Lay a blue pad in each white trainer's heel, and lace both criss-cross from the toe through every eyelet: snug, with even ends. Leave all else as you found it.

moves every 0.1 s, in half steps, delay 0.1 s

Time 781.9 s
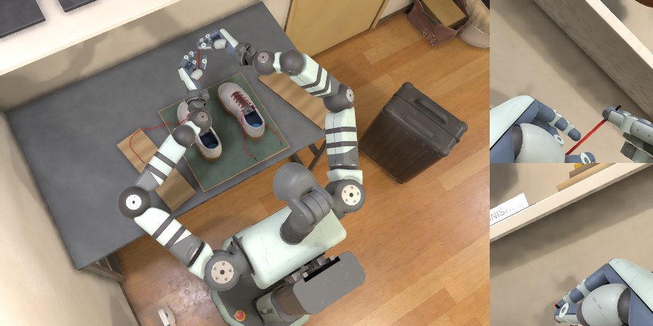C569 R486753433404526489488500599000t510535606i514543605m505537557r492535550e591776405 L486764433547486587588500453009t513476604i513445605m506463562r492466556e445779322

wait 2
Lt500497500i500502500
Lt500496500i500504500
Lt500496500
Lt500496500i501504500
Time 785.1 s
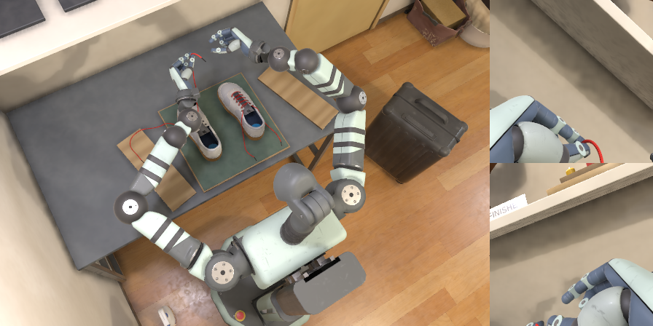C569 R496757435407531482478490597009t513524605i513554605m505537563r492534555e602779405 L477766433549493587587503451000t513465604i514457605m506463556r492465550e443779318

R509548508526476490500 L389524494486506520500
R511548509525476489500 L389522494485506521500
R512544510523476491500 L393524495485508521500e488510480
R512546510523476491500 L396530494484508523500
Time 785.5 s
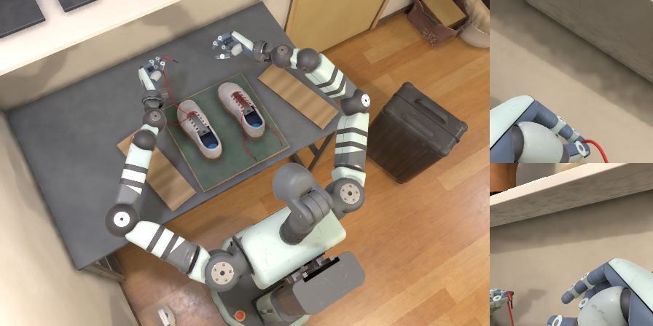C569 R498768437413542473460476588009t513524605i513554605m505537563r492534556e607785406 L454772432553509584584511446000t513465604i514457605m506463556r492465550e438779310

R511546509525476492500 L406538495481508523500
R509548508525476492500 L425544493480510527500
R509546508525476492500 L452552492477510531500
R509546505523476491500 L478558492477510531500
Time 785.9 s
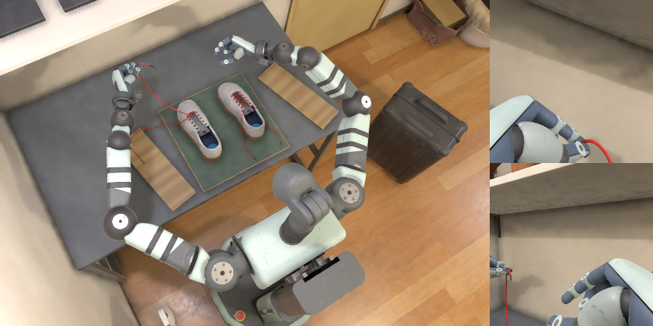C569 R500777439420551467446466577009t513524605i513554605m505537563r492534556e609788406 L438780432555526579578518440000t513465604i514457605m506463556r492465550e437780308

R506546505523476491500 L492560491477510531500
R503548503525476489500 L499562492479510532500
R500548503526476490500 L502562491478510533500
R499548502525478492500e473506504 L502564491477510531500
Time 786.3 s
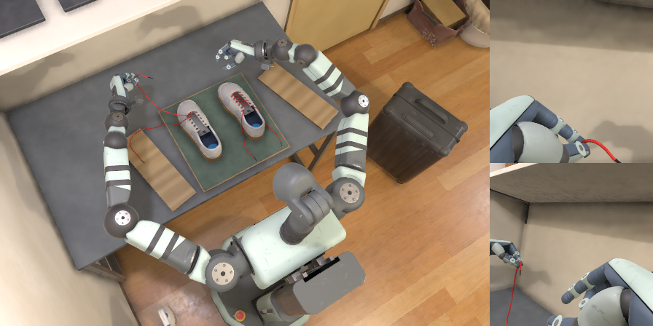C569 R501787440431562464432458560009t513524605i513554605m505537563r492534556e608789406 L434793430551550570569525432000t513465604i514457605m506463556r492465550e438778309

R497550500523478491500 L502562491477510531500
R494552498523476491500 L505564491477510531500
R493550496525476489500 L505562491477510531500
R491552495526476490500 L510564490477510531500e512502523
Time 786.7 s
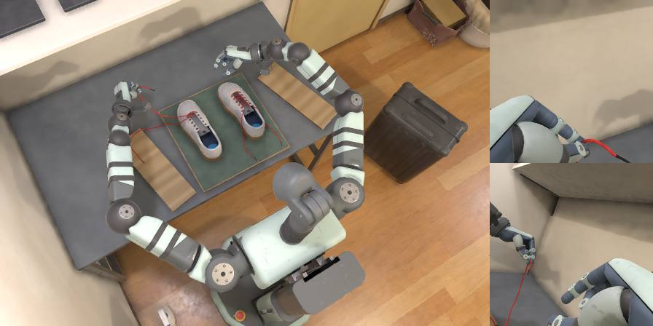C569 R501800441442574465419454537009t513524605i513554605m505537563r492534556e603789407 L434809428540573555556527422000t513465604i514457606m506463556r492465550e440776311

R488550493525476492500 L518560491479510532500
R485552493523478491500 L531560487479510532500
R484552492525478489500 L546556486479510529500
R485554490525476489500 L558546486482508524500
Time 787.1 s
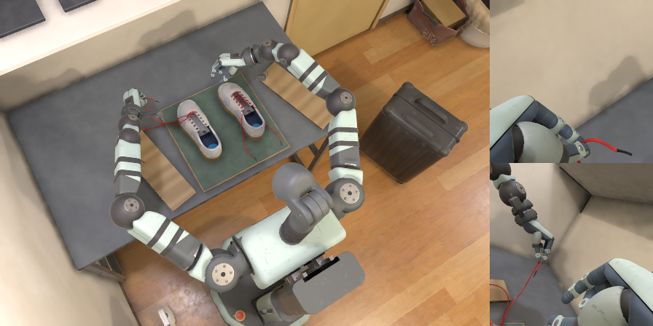C569 R498811441453583471412456514009t513524605i513554605m505537563r492534556e596788407 L438823426525588540544527414000t513465604i514457606m506463556r492465550e442775315

R483554489525476492500 L566538487485508521500
R480556489525476492500 L568534486486506520500
R482554490523478491500 L570530488488506518500
R482552490523478491500 L571528486489506517500
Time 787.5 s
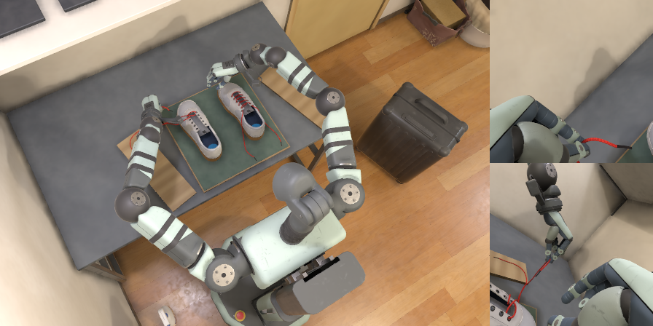C569 R494823439464591479408461491009t513524605i513554605m505537563r492534556e588787407 L451832423513595530536523410000t513465604i514457606m506463556r492465550e446772318

R485546490522480492500 L568526486489506517500
R489534491516484493500 L556522489490504512500
R495520493511490496500 L542516490492502509500e516502524
R498510496 L524508494496502505500
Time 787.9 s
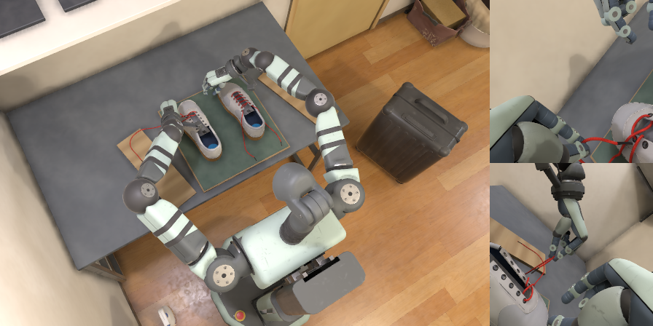C569 R492832439471595486408468476009t513524605i513554605m505537563r492534556e579786405 L462837421504597523531520407000t513465604i514457606m506463556r492465550e451769324

hold
hold
hold
hold
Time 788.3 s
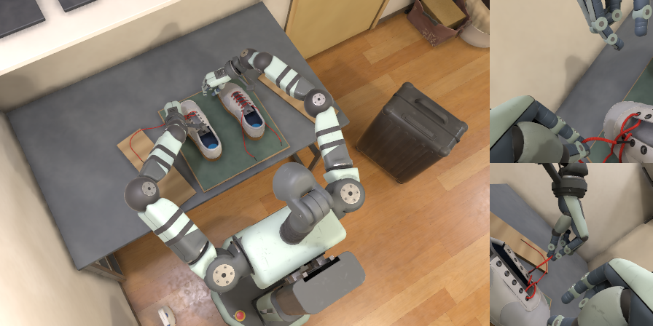C569 R491833438471595488409469473009t513524605i513554605m505537563r492534556e578786405 L465838420502598521530519406000t513465604i514457606m506463556r492465550e452769325

hold
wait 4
L498502499
L496504499
L497504497
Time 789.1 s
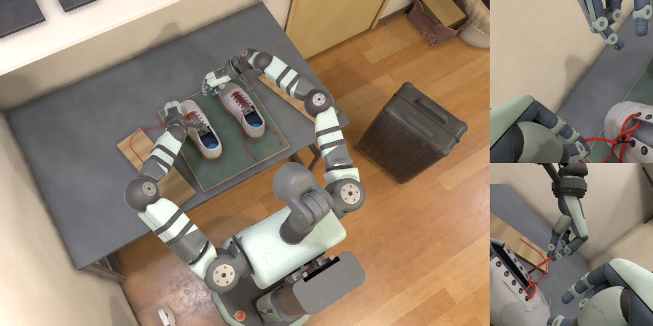C569 R491833438471595488409469473009t513524605i513554605m505537563r492534556e578786405 L465838420502598521530519406000t513465604i514457606m506463556r492465550e452769325

L500502497
R501498496 L504502498
L504502498
L504504498
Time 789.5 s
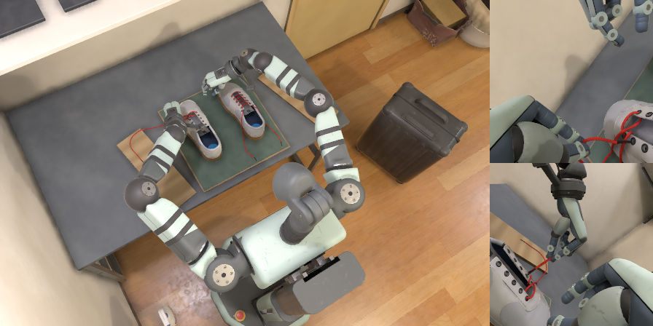C569 R491833438471595488409469473009t513524605i513554605m505537563r492534556e578786405 L464839421502598521530519406000t513465604i514457606m506463556r492465550e452770325

L506506499
L507506498
L507504498
hold
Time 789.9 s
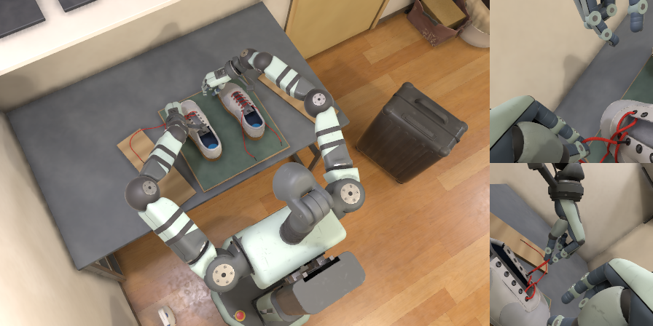C569 R491833438471595488409469473009t513524605i513554605m505537563r492534556e578786405 L465841421502598521530519406000t513465604i514457606m506463556r492465550e452770326

hold
L500500497
hold
hold
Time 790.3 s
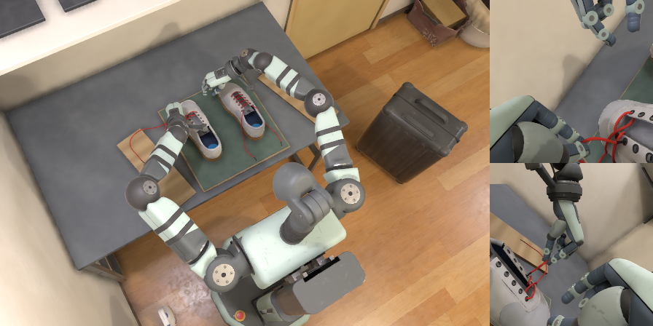C569 R491833438471595488409469473009t513524605i513554605m505537563r492534556e578786405 L466841421502598521530519406000t513465604i514457606m506463556r492465550e452770326

hold
L498502499503502497500
L494508498504506495500
L490514497508512494500
L488518498510514490500
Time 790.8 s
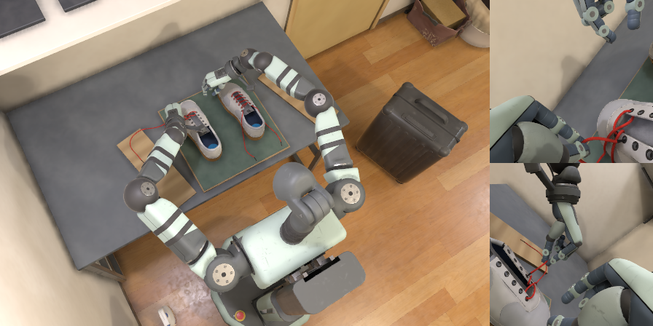C569 R491833438471595488409469473009t513524605i513554605m505537563r492534556e578786405 L465842421505597522528520406000t513465604i514457606m506463556r492465550e451772325

L488522498510516488500
L491520498510518488500
L496516499510516490500
L503512500509510492500
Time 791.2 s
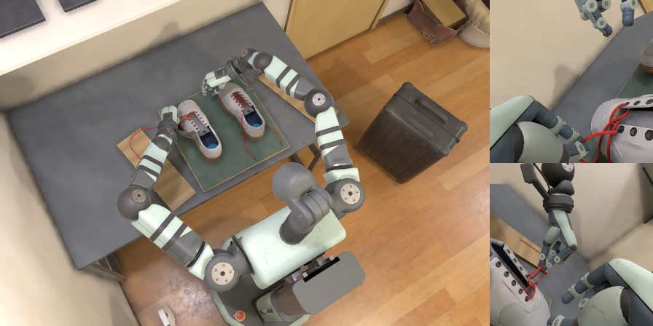C569 R491833438471595488409469473009t513524605i513554605m505537563r492534556e578786405 L463846421515595528519525405000t513465604i514457606m506463556r492465550e445778321

L510510500
L514508499
L515504497500498497500
L514502496498492493500
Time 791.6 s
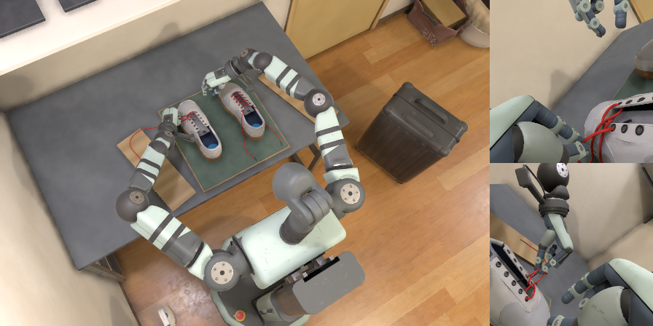C569 R491833438471595488409469473009t513524605i513554605m505537563r492534556e578786405 L465849422519593531516528405000t513465604i514457606m506463556r492465550e444781320

L508502494496484489500
L505500491496476486500
L503500490496472486500
L506498489493470489500
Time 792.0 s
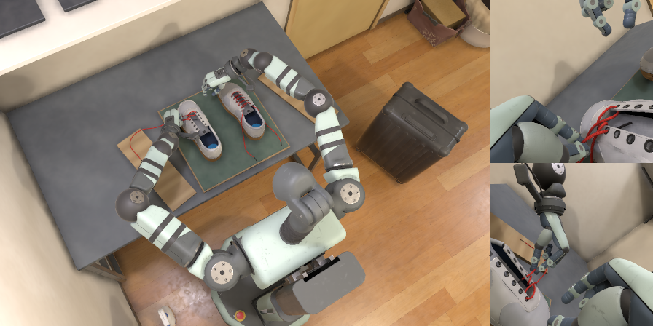C569 R491833438471595488409469473009t513524605i513554605m505537563r492534556e578786405 L466849420523592531530523407000t513465604i514457606m506463556r492465550e444781321

L505498491494476492500
L505498494495484496500
hold
L500498497
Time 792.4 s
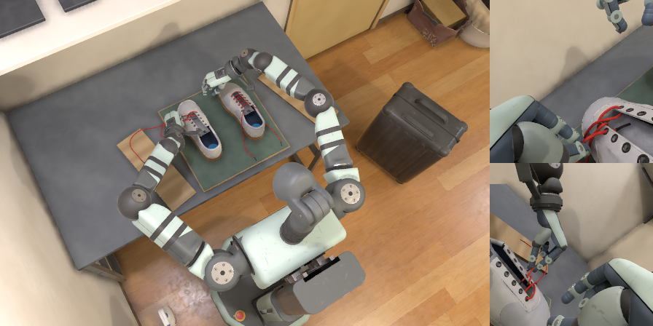C569 R491833438471595488409469473009t513524605i513554605m505537563r492534556e578786405 L467850419523592531545518412000t513465604i514457606m506463556r492465550e445780322

hold
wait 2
Lt500497499i501503499m500500501r500500501
Lt500504500i500496500m500501504r500501504
Lt500508500i499492500m500501506r500501505
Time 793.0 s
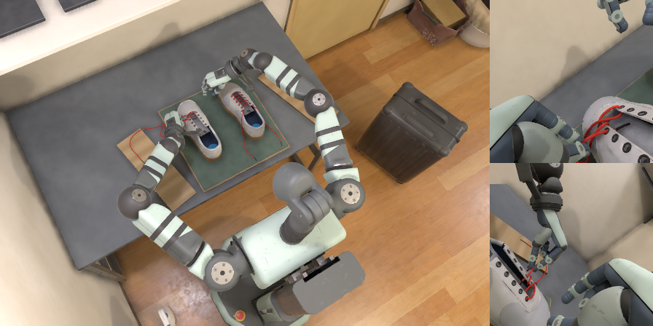C569 R491833438471595488409469473009t513524605i513554605m505537563r492534556e578786405 L467849419523592531545518412000t513465604i514457606m506463556r492465550e445779322

Lt499509500i498491500m499500505r500500505
Li499493500
Lt500503500i500497500r500500501
Li500499500
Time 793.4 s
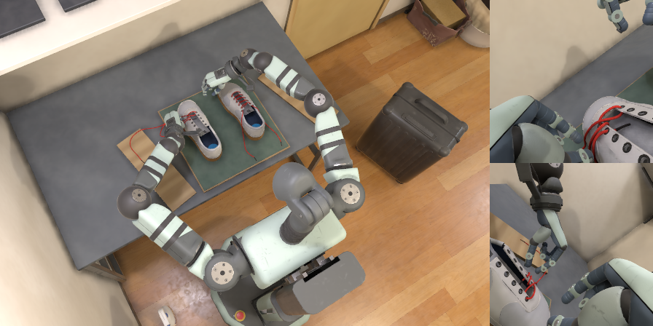C569 R491833438471595488409469473009t513524605i513554605m505537563r492534556e578786405 L467849419523592531545518412005t512473605i513448605m505463562r492466555e445779322

L501498498
L500490497
L499482494
L499474494
L501472496497498503500
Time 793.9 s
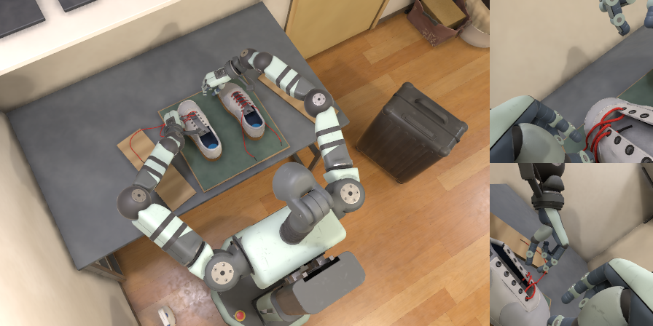C569 R491833438471595488409469473009t513524605i513554605m505537563r492534556e578786405 L467848419523592531545518412006t513474604i513448605m505463562r492466555e445778321

L510476500492496509500
L521484507484496516500
L529488511481494520500
L533490514478492526500e568480562
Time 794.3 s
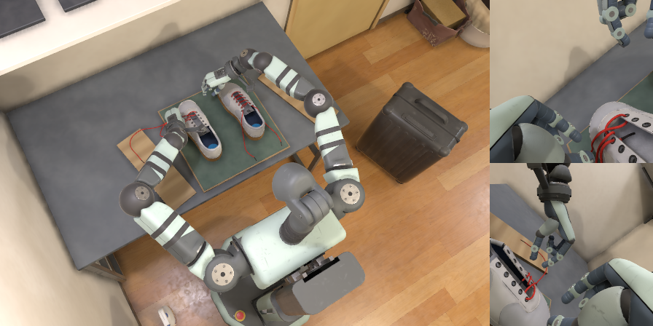C569 R491833438471595488409469473009t513524605i513554605m505537563r492534556e578786405 L468844419517595526545516412006t513474604i513448605m505463562r492466555e449773324

L534492512477490528500
L535492514476490526500
L533492514478490526500
L529494511480492525500
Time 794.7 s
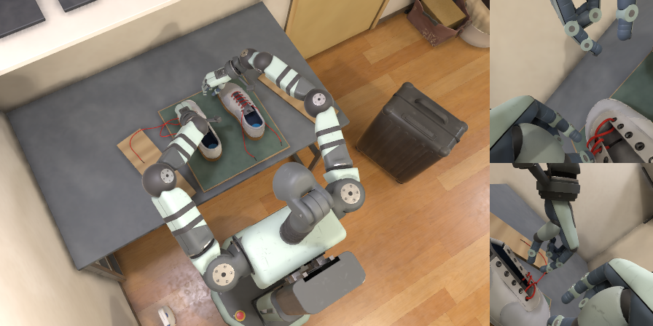C569 R491833438471595488409469473009t513524605i513554605m505537563r492534556e578786405 L474843421498599510549510413006t513474604i513448605m505463562r492466555e465769336

L522502505486494517500
L512508502492498509500
L503508497
L500504497499500502500
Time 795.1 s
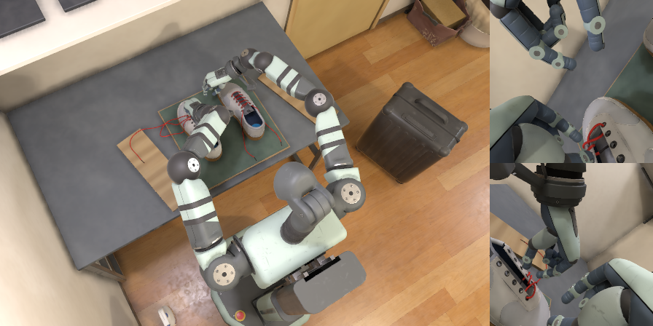C569 R492833439471595488409469473009t513524605i513554605m505537563r492534556e578786405 L479843423485599499552507415006t513474604i513448605m505463562r492466555e478770344

hold
hold
L501500498497500503500t500498500i500502500
L503502497495502509500t500497499
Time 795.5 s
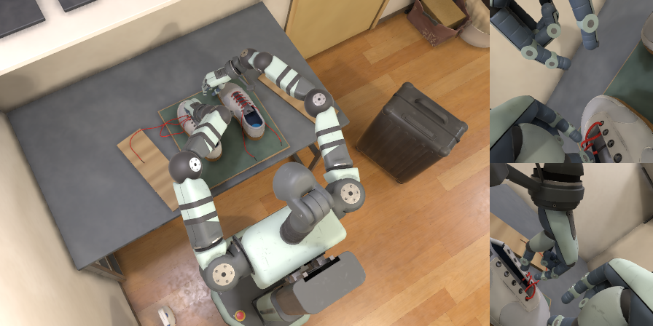C569 R491833438471595488409469473009t513524605i513554605m505537563r492534556e578786405 L479844423484599498552507415006t513474604i513448605m505463562r492466555e479770344

L506508499489504517500t500494498i500506498m500500498r500500498
L508510499485506524500t499500500i500501500m501500500r499500500
L511514499483506527500t500498500i500503499m501500500r500500499
L508514499481506529500t500497499i500503499m500500498r500499498
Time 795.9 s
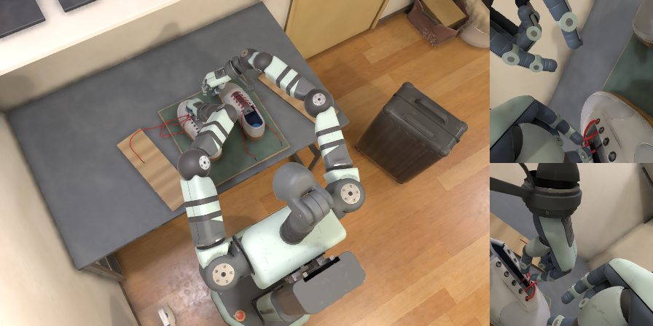C569 R491833438471595488409469473009t513524605i513554605m505537563r492534556e578786405 L479846423474596492549506413000t513470603i513452604m505463561r492466554e486772347

L506514499484504523500t501496499r500500497
L503514497489504517500t500502501i500498501m500500501r500500501
L497516495495502509500t500499500i500501500m500500501r500500501
L493514496m500500499r500500499
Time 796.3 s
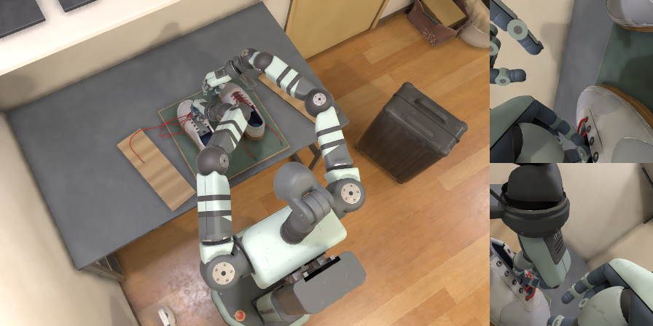C569 R492833439471595488409469473009t513524605i513554605m505537563r492534556e578786405 L480849423458589483545504411000t513468603i514454604m505463560r491466553e497778351

L492510501t500502501i500497501m500500501r500500502
L492506504
L492508501i499496501
L493510496
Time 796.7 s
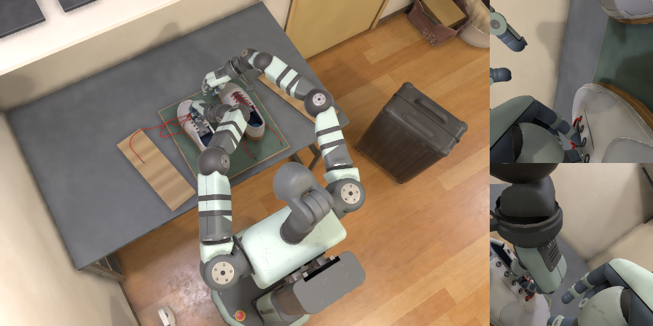C569 R491833438471595488409469473009t513524605i513554605m505537563r492534556e578786405 L479851424456588483545504411000t513470604i514451605m505463562r491466555e498780352

L494512492
L494512492500500500500
hold
hold
